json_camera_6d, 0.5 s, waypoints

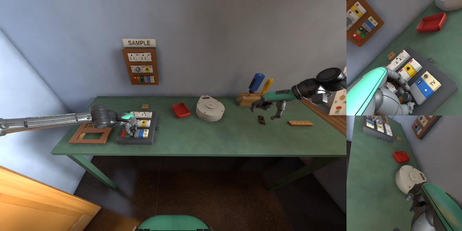R 416 -6 539, 1 74 68, -77 -42 48, 43, tips 15 7 119, 15 86 119, 6 44 74, -10 40 66, -22 39 59. L -212 76 595, 1 73 69, -17 68 -72, 23, tips 15 -28 125, 24 -66 126, 6 -65 125, -10 -40 66, -22 -39 60. Base. Head 0 38. Camera 538, 0 -72 -69
{"right": {"position": [0.416, -0.006, 0.539], "rotation": [-0.637, 0.528, -0.562, -0.771, -0.424, 0.475], "gripper": 0.043, "thumb": [0.015, 0.007, 0.119], "index": [0.015, 0.086, 0.119], "middle": [0.006, 0.044, 0.074], "ring": [-0.010, 0.040, 0.066], "little": [-0.022, 0.039, 0.059]}, "left": {"position": [-0.212, 0.076, 0.595], "rotation": [0.985, 0.110, -0.134, -0.173, 0.677, -0.716], "gripper": 0.023, "thumb": [0.015, -0.028, 0.125], "index": [0.024, -0.066, 0.126], "middle": [0.006, -0.065, 0.125], "ring": [-0.010, -0.040, 0.066], "little": [-0.022, -0.039, 0.060]}, "base": [0.000, 0.000, 0.000], "head": [0.001, 0.662]}

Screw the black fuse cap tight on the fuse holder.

{"right": {"position": [0.416, -0.006, 0.539], "rotation": [-0.637, 0.527, -0.562, -0.771, -0.424, 0.475], "gripper": 0.042, "thumb": [0.015, 0.007, 0.119], "index": [0.015, 0.086, 0.119], "middle": [0.006, 0.044, 0.074], "ring": [-0.010, 0.040, 0.066], "little": [-0.022, 0.039, 0.059]}, "left": {"position": [-0.213, 0.076, 0.596], "rotation": [0.639, -0.538, 0.550, 0.769, 0.438, -0.465], "gripper": 0.023, "thumb": [0.015, -0.028, 0.125], "index": [0.024, -0.066, 0.126], "middle": [0.006, -0.066, 0.125], "ring": [-0.010, -0.040, 0.066], "little": [-0.021, -0.039, 0.060]}, "base": [0.000, 0.000, 0.000], "head": [0.000, 0.661]}
